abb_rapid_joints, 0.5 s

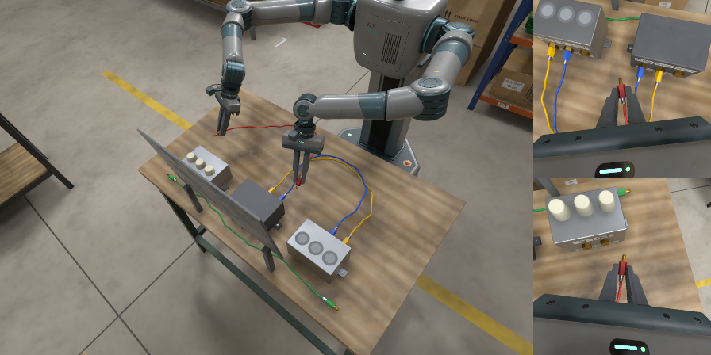R joints 102 41 -102 88 -104 77 71, 770 -317 106, 38 -15 -91, -36 -93 0, 16. L joints 102 16 -103 80 -102 81 88, 770 81 109, 38 16 -91, 37 -93 0, 16. Torso joints 647. Base. Camera 1267 512 1041, -37 -46 -81, -66 74 -11
T_ROB_R: MoveAbsJ [101.6,40.9,-102.2,88.0,-104.1,76.9,70.6], vmax, fine, tool0;
T_ROB_R: g_MoveTo 16.4;
T_ROB_L: MoveAbsJ [102.0,15.7,-102.9,80.4,-101.7,81.0,88.0], vmax, fine, tool0;
T_ROB_L: g_MoveTo 16.4;
Set_torso [647.3];
Set_base [0.0,0.0,0.0];

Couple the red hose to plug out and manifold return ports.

T_ROB_R: MoveAbsJ [96.1,40.5,-100.8,82.8,-102.4,66.3,47.3], vmax, fine, tool0;
T_ROB_R: g_MoveTo 0.3;
T_ROB_L: MoveAbsJ [96.0,3.8,-101.4,66.4,-103.1,71.8,68.1], vmax, fine, tool0;
T_ROB_L: g_MoveTo 0.3;
Set_base [-0.1,0.0,0.0];
